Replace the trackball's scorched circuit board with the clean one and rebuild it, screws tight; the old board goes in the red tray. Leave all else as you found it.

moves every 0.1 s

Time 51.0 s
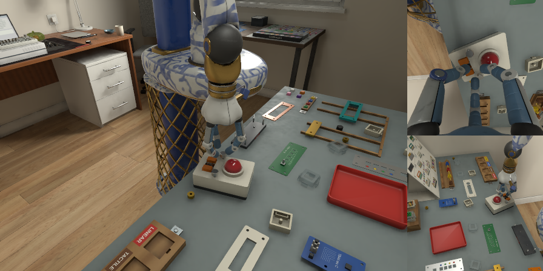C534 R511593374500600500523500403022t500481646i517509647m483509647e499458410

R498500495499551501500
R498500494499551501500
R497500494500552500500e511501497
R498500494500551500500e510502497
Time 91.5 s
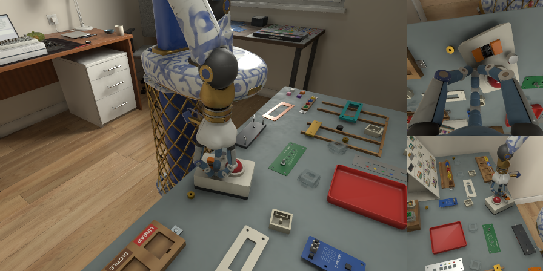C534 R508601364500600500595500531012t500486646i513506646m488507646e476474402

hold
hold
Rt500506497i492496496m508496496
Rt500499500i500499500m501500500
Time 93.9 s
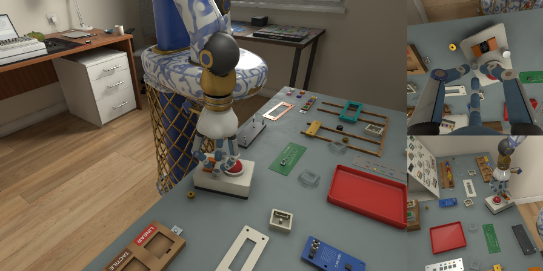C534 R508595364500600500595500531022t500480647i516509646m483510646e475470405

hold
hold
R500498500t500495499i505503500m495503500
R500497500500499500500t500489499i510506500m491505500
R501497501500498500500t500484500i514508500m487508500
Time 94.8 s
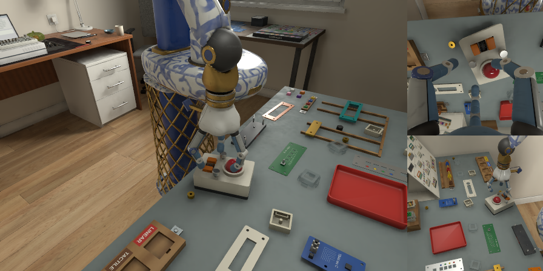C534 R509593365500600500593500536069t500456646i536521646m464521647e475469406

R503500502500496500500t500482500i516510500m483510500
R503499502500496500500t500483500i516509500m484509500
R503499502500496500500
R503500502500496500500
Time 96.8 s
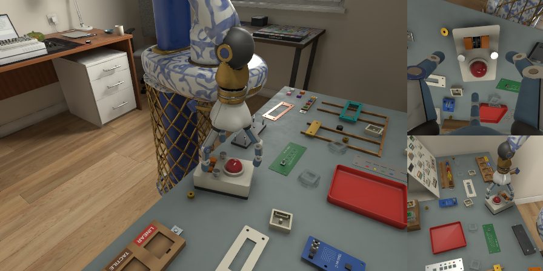C534 R515594369500600500579500561121t500431647i560534647m441534647e477469405

R503500502500497500500
R503500502500497500500
R503500502500496500500
R502500502
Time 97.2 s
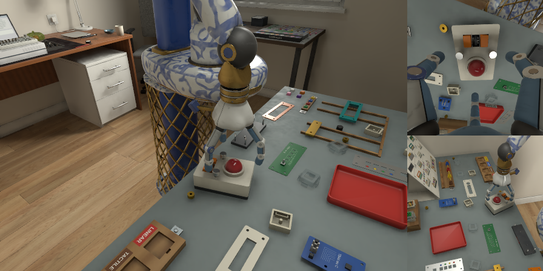C534 R517594370499600500576501565121t500431647i560534647m441534647e478469405

R502500501500498499500
hold
R500499500500499500500
hold
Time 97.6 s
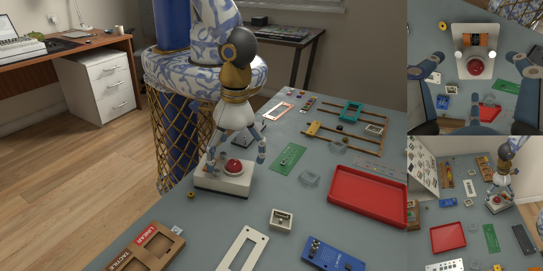C534 R517594371500600500574500567121t500431647i560534647m441534647e477469405

hold
R500510501
R500521501e500514487
R500528500
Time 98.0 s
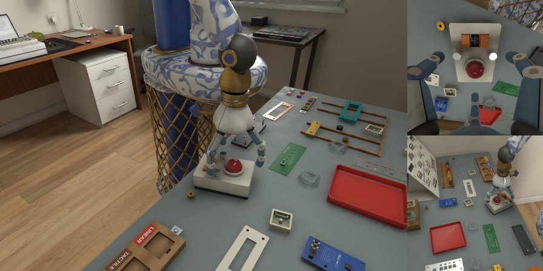C534 R517598371500600500574500567121t500431647i560534647m441534647e478472403

R500528500
R500523500
R500517500
R499509500
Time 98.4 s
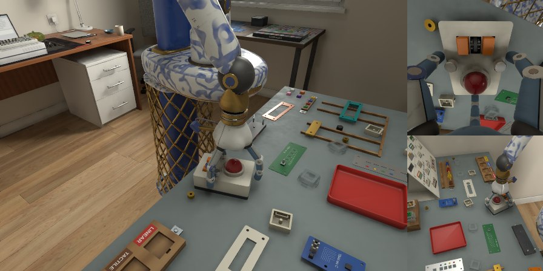C534 R517608371500600500574500567121t500431647i560534647m441534647e480478397

hold
hold
hold
Rt500507500i496498500m504498500
hold
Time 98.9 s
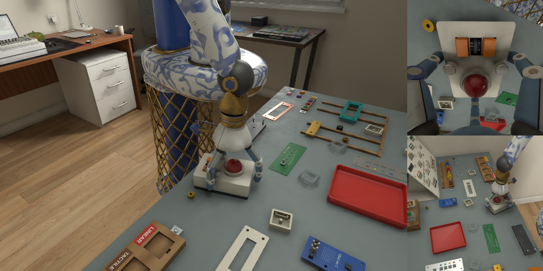C534 R517609371500600500574500567121t500431647i560534647m441534647e480478397

Rt500505500i496498500
Ri496498500m504498500
Ri496497500
Rt500501500i500499500m504498500
Ri495497501m504497501
Rt500509501i486492501m513492501
Rt500516501i476487500m522487500
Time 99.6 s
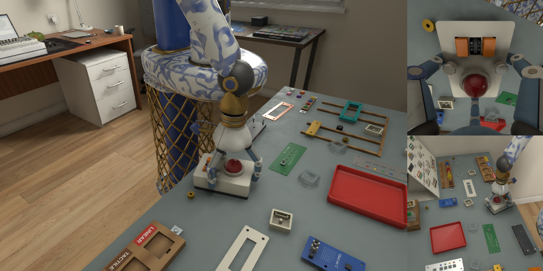C534 R517609371500600500574500567109t500437647i554531647m446531647e480478397

Rt500517500i476487499m523487499
hold
Ri478486499
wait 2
R500495501
R500490501
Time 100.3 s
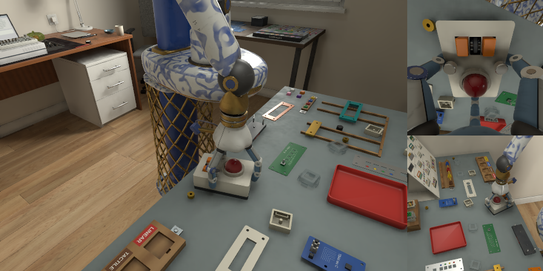C534 R517608371500600500574500567106t500439647i553531647m447530647e480478397

R500483500
R500477499
R500470500
R500467500
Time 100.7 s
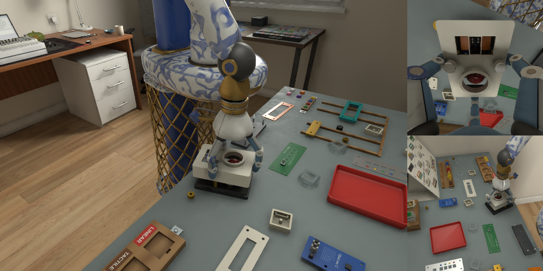C534 R517599371500600499574500567106t500439647i553531647m447530647e478472402

R500472500
R500480498
R501487489501502500500e494500503
R502491479501504500500
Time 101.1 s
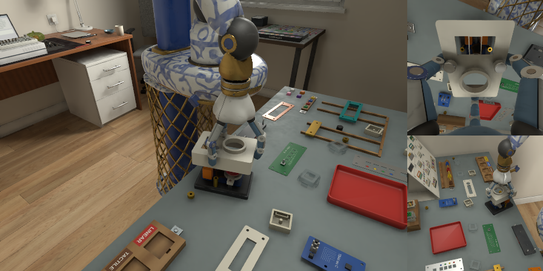C534 R517589369500600500575500566106t500439647i553531647m447530647e477467407

R503496464500506500500i479485499
R504500452500507500500
R504502446500508500500
R504502445499509500500
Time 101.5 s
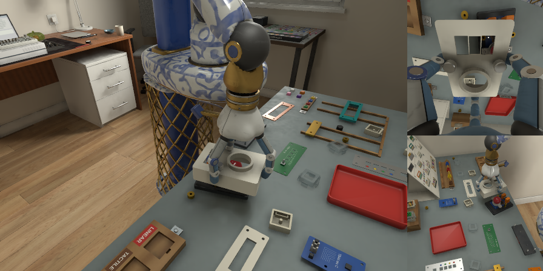C534 R519589351500600501581499559106t500438647i554530647m448530647e478476399

R505502445499509501500
R505502444499508501500e514532476
R505504444499508500500e516536476
R504508447498508500500e520537477
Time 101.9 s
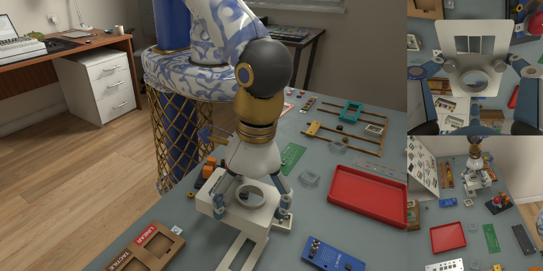C534 R521590328500600501588499548106t500438647i554530647m448530647e484490389

R503521459498507501500t500517500m520488499e520538480
R502533472498505501500
R501534485
R500527495
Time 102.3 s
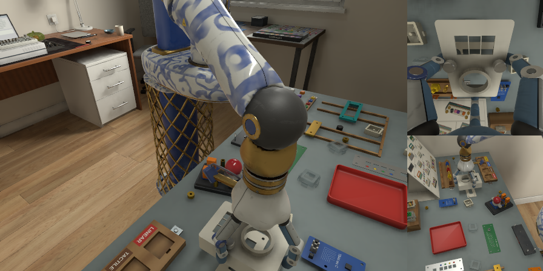C534 R522601315500600501591500541106t500438647i554530647m448530647e491505382

R499514500
hold
R501500500
hold
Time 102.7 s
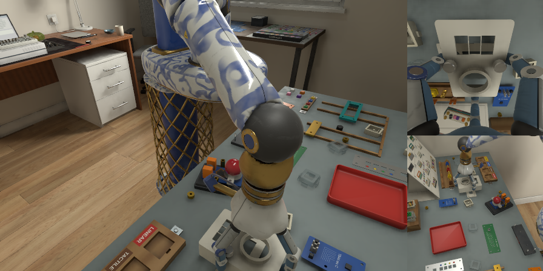C534 R522605315500600500591500541106t500438647i554530647m448530647e491507382

R500500500
R501505500501500500500
R502510500
R502511500m520487499
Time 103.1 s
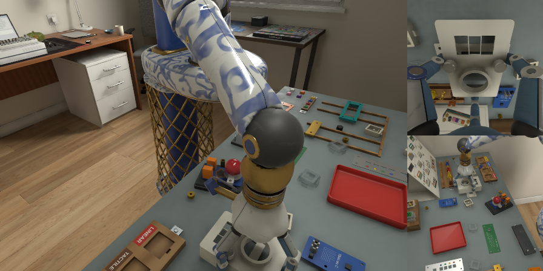C534 R522607315500600501591500542106t500438647i554530647m448530647e492509381

R501508500
R500507500
R500507500
R500504500
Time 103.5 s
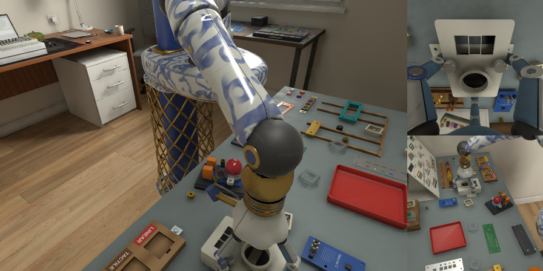C534 R523610315500600500591500541106t500438647i554530647m448529647e493511381

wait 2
Rt500508500i489493500m510494500
R499503501t500501500i500500501m500500501
Rt500499500i501500500m499501500
Rt500499500i501501500m499501500
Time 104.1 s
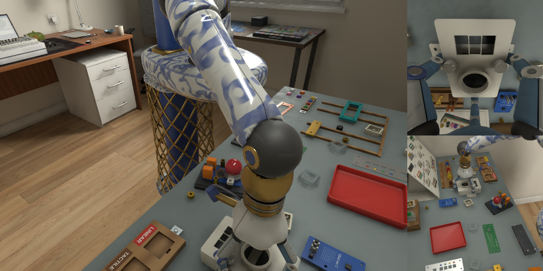C534 R522611315500600500591500541109t500437647i555531647m447530647e493511381

Rt500498500i501500500m499501500
Rt500497500i502501500m498501500
Rt500496500i503501500m497502500
hold
Rt500499500i501501500m498502500
hold
Rm499501499
Rm499501499
hold
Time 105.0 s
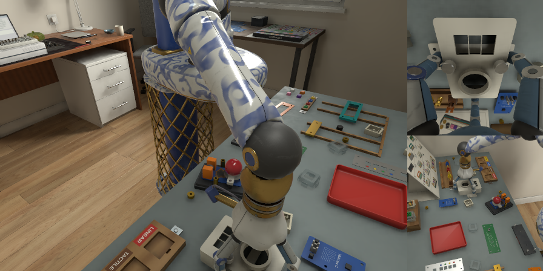C534 R522611315500600500591500541117t500432647i558533647m443533647e493511381

hold
R500493500
R500485500t500501500
R500478500
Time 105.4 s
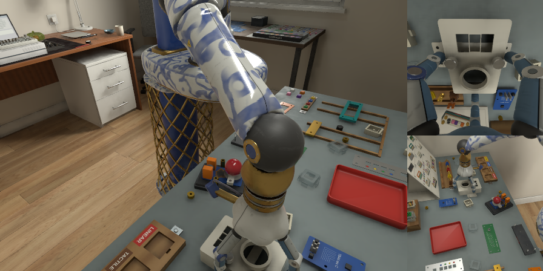C534 R522607315500600500591500541118t500433647i558533647m442533647e492509381

R500476500
R500479500
R500484500
R501491500
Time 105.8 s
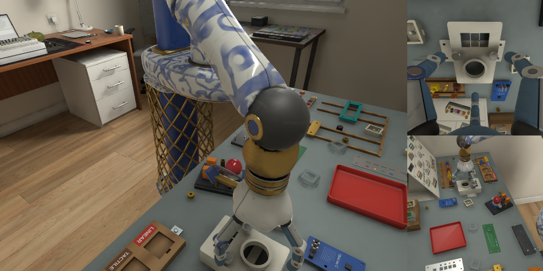C534 R522600315500600500591500541117t500433647i558533647m442533647e492504382

hold
hold
hold
R500494501t500503500i498500500m503499500
R499488503t500508500i494497500m508496500
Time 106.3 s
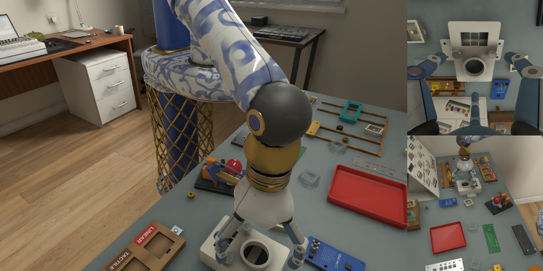C534 R523597315500600500591500541115t500435647i557533647m444533646e492503382

R499486511500499501500t500512500i490495500m511494500
R499488519501497500500i491494500m511494500
R498492527501495500500t500506500i491494500m511494500e484479511
R498497532500495500500t500504500i490494500m510494500e482480512
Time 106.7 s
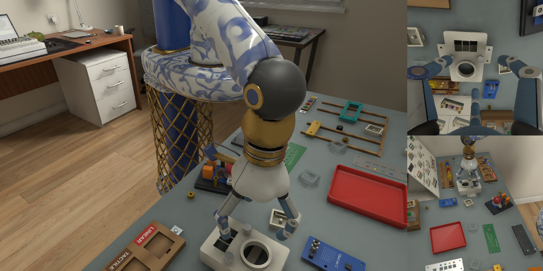C534 R522593324499600500589501546089t500446647i546526647m457525646e488495386

R498500535500495500500t500504500i490495500m510494500e484479513
R498500535501494499500t500506500i490494500m510494500e488479513
R498499534501494499500t500508500i490494500m504497500e490480513
R498499534501495500500t500511500i495497500m504497500e491482514
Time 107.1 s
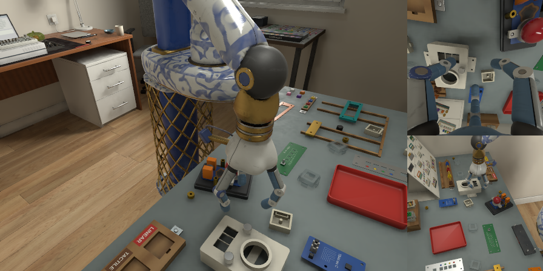C534 R521593337500600500585500552070t500452647i536520647m466520647e482485392

R498499535500495500500t500512500i495498500m503498500
R498500535500494500500t500502500i495497499m505497500
R498500535501494500500t500506498i488493496m512493497
R498500535501495500500t500501500i499499500m501500500
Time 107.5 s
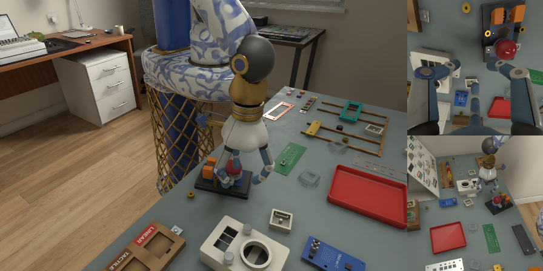C534 R520593351499600500581501559054t500461646i528516646m471517646e479477398

R498499534501495499500t500508499i494497499m505497499
R498499533501495499500t500501501i505503502m495503502
R499500529501495500500m496502501
R499501524501496500500i505503501
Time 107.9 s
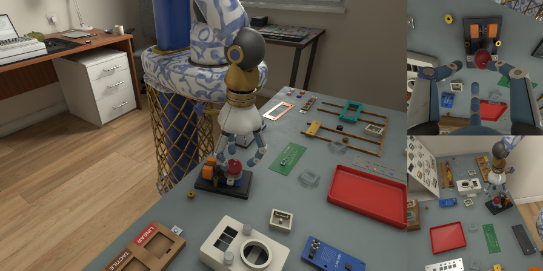C534 R519593366500600500576500566053t500464647i529517647m470517647e479471403

R499504517501497500500e497498503
R499507509
R500506504
hold
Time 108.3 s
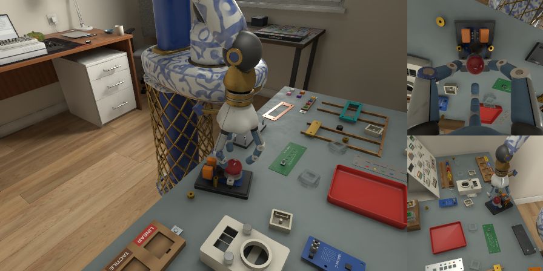C534 R519595370500600500574500567055t500464647i531518647m469518647e478471403

hold
hold
R500508499
R500516500499499500500
R500522500
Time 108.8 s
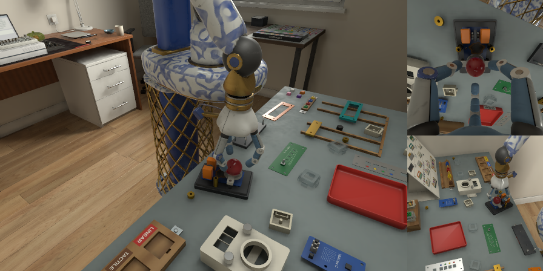C534 R519599370500600500574500567055t500464647i531518647m469518647e479473401

R500522500
R500519500
R500514500
R500507500
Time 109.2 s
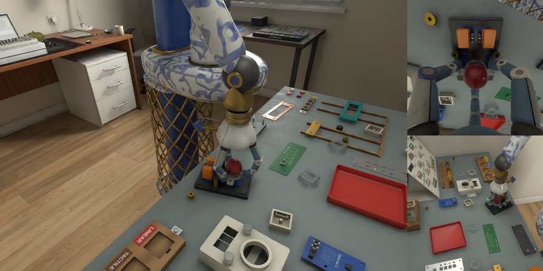C534 R519607370500600500574500568055t500464647i531518647m469518647e481477397

hold
hold
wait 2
Rt500505500i495497500m505497500
hold
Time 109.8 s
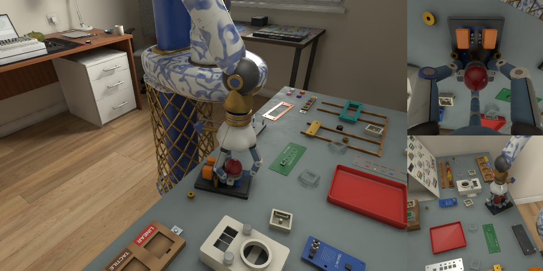C534 R519607370500600500574500568051t500466647i529517647m471517647e482478397

Rt500505500
Rt500505500i495497500m505497500
R500500500t500505500i499500500m505497500
Rt500506500m501500500
Rt500506499
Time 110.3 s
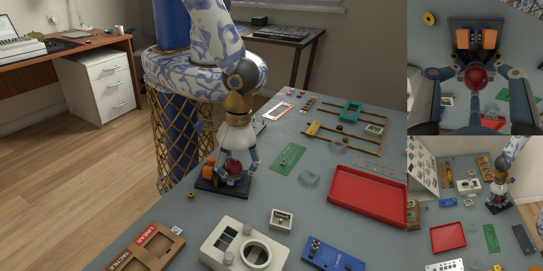C534 R519607370500600500574500567044t500471648i527516647m474515647e482478397

Rt500507499
Rt500503499i498498499m503498499
Rt500506498i493495498m507495498
Rt500508497i490493496m511493496
Rt500509497
Ri491495497
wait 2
R500494500
R500488500
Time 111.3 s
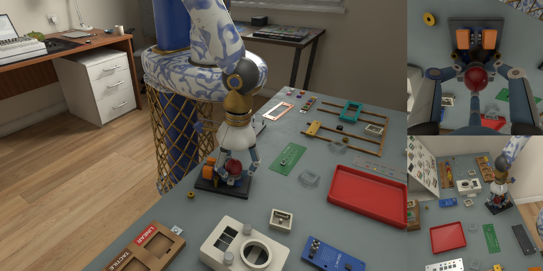C534 R519607370500600500574500567041t500473647i526515647m475514647e481477397

R501483500
R502482500t500507497i492497497m508495497
R507484498500502500500t500506498i493497498m507496498
R515490496500505500500i492497498
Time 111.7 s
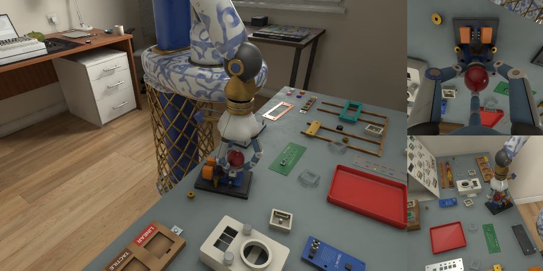C534 R520600370500600499575500567041t500473647i526515647m475515647e481473400

R528495492500509500500t500507498i491496498m509495497e514504491
R537499489500512500500t500508497i490495497m510494496
R543501487500513500500
R544503487500513500500
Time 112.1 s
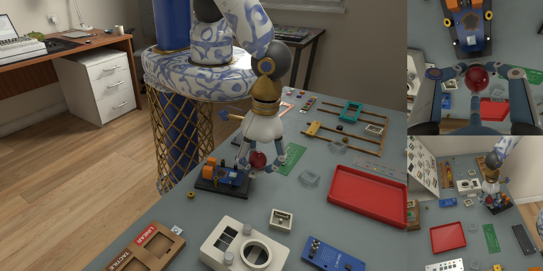C534 R535599366500600500584500554041t500474647i526516647m475515647e490475395

R539510489500511500500
R531519491500509500500
R519521494499506500500
R508518498
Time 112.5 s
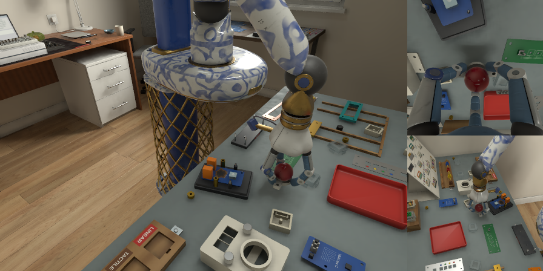C534 R548606362499600500591501542041t500474647i526516647m475515647e501482389

R501510500
R500504500500500499500
hold
hold
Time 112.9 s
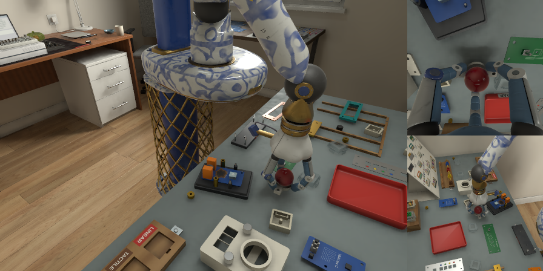C534 R548608362500600500591500542041t500474647i526516647m475515647e502484388

R499505501501501500500
R498511501501501499500
R498512501
R499510501
